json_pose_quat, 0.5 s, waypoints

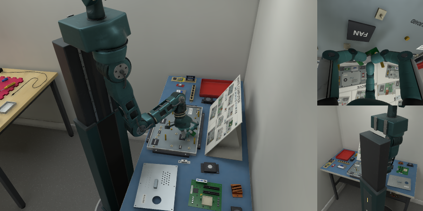R 187 362 42, 12 45 -88, -34 85 39, 13, tips 0 -17 136, 10 6 135, -13 8 136. Base. Camera 786 -492 1043, -55 56 -62, 74 67 -5
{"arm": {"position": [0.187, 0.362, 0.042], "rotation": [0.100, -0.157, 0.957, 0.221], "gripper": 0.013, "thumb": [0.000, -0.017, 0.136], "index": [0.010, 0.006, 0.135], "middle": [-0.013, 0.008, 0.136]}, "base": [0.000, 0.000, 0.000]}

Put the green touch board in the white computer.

{"arm": {"position": [0.155, 0.347, 0.044], "rotation": [0.045, -0.498, 0.863, 0.071], "gripper": 0.000, "thumb": [0.000, -0.012, 0.133], "index": [0.008, 0.003, 0.133], "middle": [-0.005, 0.002, 0.130]}}
